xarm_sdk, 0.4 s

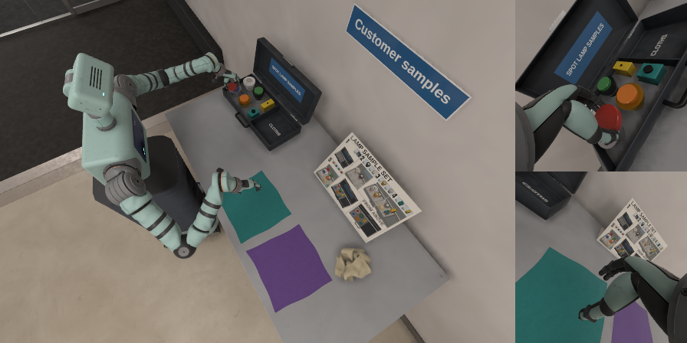R 466 -270 162, 0 -1 -100, 100 0 0, 66, tips 13 0 105, 18 78 106, 3 78 105. L 539 365 148, -1 0 -100, -100 -4 1, 45, tips 13 -10 105, 18 -67 105, 3 -67 106. Base. Camera 413 -684 1207, 10 42 -90, 96 -27 -2
right.set_servo_cartesian([466.5, -269.7, 161.6, -180.0, 0.3, 89.8])
right.set_gripper_position(699)
right.move_thumb(12.7, -0.5, 104.6)
right.move_index(17.9, 78.5, 105.6)
right.move_middle(3.3, 78.3, 105.3)
left.set_servo_cartesian([539.1, 364.9, 148.3, 179.5, -0.1, -87.8])
left.set_gripper_position(471)
left.move_thumb(12.8, -9.8, 104.7)
left.move_index(17.7, -67.0, 105.5)
left.move_middle(3.4, -67.1, 105.6)
base.move(0.0, 0.0, 0.0)

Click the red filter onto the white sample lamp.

right.set_servo_cartesian([466.2, -269.8, 161.7, -179.9, 0.3, 89.8])
right.move_thumb(12.8, -0.5, 104.7)
right.move_index(17.9, 78.4, 105.5)
right.move_middle(3.4, 78.2, 105.4)
left.set_servo_cartesian([599.6, 408.6, 142.9, 180.1, 0.3, -87.1])
left.set_gripper_position(317)
left.move_thumb(13.6, -27.6, 102.5)
left.move_index(17.1, -56.4, 104.3)
left.move_middle(3.9, -60.2, 104.3)
